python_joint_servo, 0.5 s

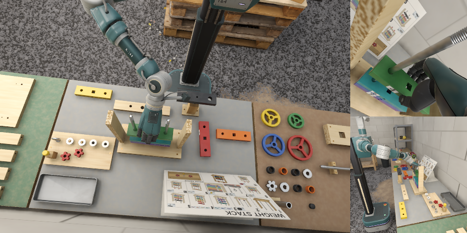R joints 85 56 -106 104 40 -57 64, 591 -238 196, 3 -16 -99, 100 2 3, 43, tips 15 19 124, 21 76 126, 4 77 126, -12 76 122, -28 72 109. Torso joints 760. Base. Camera 791 -202 933, -35 7 -93, -8 99 10
arm.servo_j([1.475, 0.978, -1.842, 1.810, 0.702, -0.991, 1.116])
arm.gripper.move(0.043)
arm.move_thumb(0.015, 0.019, 0.124)
arm.move_index(0.021, 0.076, 0.126)
arm.move_middle(0.004, 0.077, 0.126)
arm.move_ring(-0.012, 0.076, 0.122)
arm.move_little(-0.028, 0.072, 0.109)
torso.move(0.760)
base.move(0.000, 0.000, 0.000)

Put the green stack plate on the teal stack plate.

arm.servo_j([1.346, 0.929, -1.856, 1.722, 0.565, -0.913, 1.210])
arm.gripper.move(0.028)
arm.move_thumb(0.018, 0.062, 0.107)
arm.move_index(0.020, 0.049, 0.118)
arm.move_middle(0.004, 0.062, 0.121)
arm.move_ring(-0.012, 0.069, 0.121)
torso.move(0.761)
